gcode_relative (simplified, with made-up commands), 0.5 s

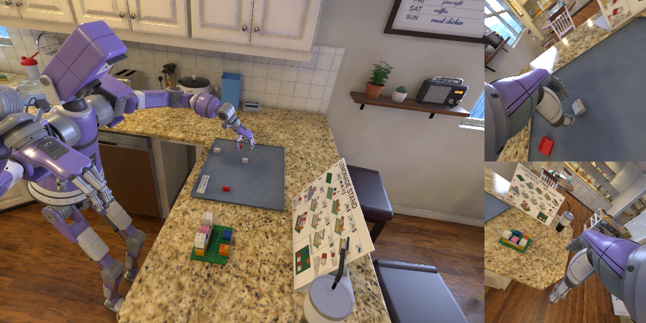R 382 -334 388, 0 0 -100, 100 0 0, 96, tips 15 -12 123, 21 106 124, 4 106 125, -13 107 122. L 579 439 78, 0 0 -100, -98 -19 0, 41, tips 15 -19 124, 24 -75 125, 6 -75 126, -10 -40 66. Base. Camera 781 -641 782, -15 80 -58, 97 24 8

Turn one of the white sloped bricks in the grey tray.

T2 G91 G1 X13.5 Y-3.2 Z-29.1 A-0.4 B0.2 C0.0 S40.2
T2 M100 (index) 0.0 1.1 0.0
